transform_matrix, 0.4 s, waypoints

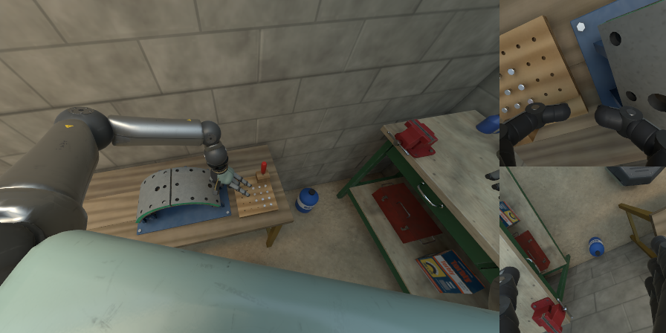R 358 -491 1360, 0 0 -100, 0 100 0, 126, tips 0 -75 145, 23 74 147, 0 74 147, -23 74 147. L 470 177 943, 1 -5 -100, 7 100 -5, 21, tips 0 20 129, 23 -103 129, 0 -19 131, -23 -100 132. Base. Head 10 56. Camera 125 13 1651, 55 10 -83, 17 -98 0
right matrix: -1.000 0.001 -0.001 0.358 0.001 1.000 -0.001 -0.491 0.001 -0.001 -1.000 1.360; gripper: 0.126; thumb: 0.000 -0.075 0.145; index: 0.023 0.074 0.147; middle: 0.000 0.074 0.147; ring: -0.023 0.074 0.147
left matrix: -0.998 0.066 0.007 0.470 0.065 0.997 -0.046 0.177 -0.010 -0.045 -0.999 0.943; gripper: 0.021; thumb: 0.000 0.020 0.129; index: 0.023 -0.103 0.129; middle: 0.000 -0.019 0.131; ring: -0.023 -0.100 0.132
base: 0.000 0.000 0.000
head: 0.174 0.978

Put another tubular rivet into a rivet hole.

right matrix: -1.000 0.001 -0.002 0.358 0.001 1.000 0.001 -0.493 0.002 0.001 -1.000 1.359
left matrix: -0.987 0.161 0.004 0.477 0.161 0.987 -0.003 0.046 -0.004 -0.002 -1.000 0.851; index: 0.023 -0.104 0.129; ring: -0.023 -0.103 0.128
head: 0.172 0.978
